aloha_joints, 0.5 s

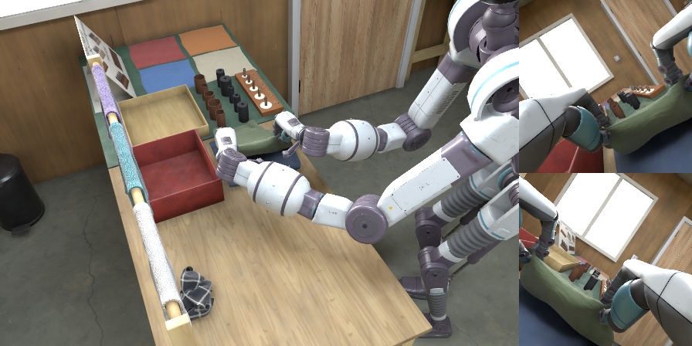R joints 35 5 -34 104 -61 -99 70, 680 -152 111, 32 -46 -83, 47 -68 56, 1, tips 19 39 153, 29 60 154, 5 61 154. L joints 59 12 -29 67 86 -53 -64, 856 -53 111, 22 -52 -83, -32 76 -56, 3, tips 21 -50 152, 32 -69 156, 6 -78 152. Torso joints 495. Base. Camera 511 1157 1221, 13 -70 -71, -99 -15 -4
[1.035, 0.218, -0.498, 1.176, 1.502, -0.928, -1.123, 0.02, 0.021, -0.050, 0.152, 0.032, -0.069, 0.156, 0.006, -0.078, 0.152, 0.606, 0.080, -0.589, 1.810, -1.067, -1.734, 1.214, 0.01, 0.019, 0.039, 0.153, 0.029, 0.060, 0.154, 0.005, 0.061, 0.154, 0.495, 0.000, 0.000, 0.000]

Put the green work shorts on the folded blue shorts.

[0.957, 0.255, -0.449, 1.206, 1.569, -0.944, -1.223, 0.00, 0.024, -0.073, 0.143, 0.029, -0.048, 0.148, 0.006, -0.075, 0.151, 0.575, 0.053, -0.660, 1.757, -1.137, -1.756, 1.292, 0.00, 0.024, 0.064, 0.145, 0.029, 0.043, 0.146, 0.006, 0.052, 0.149, 0.495, 0.000, 0.000, 0.000]
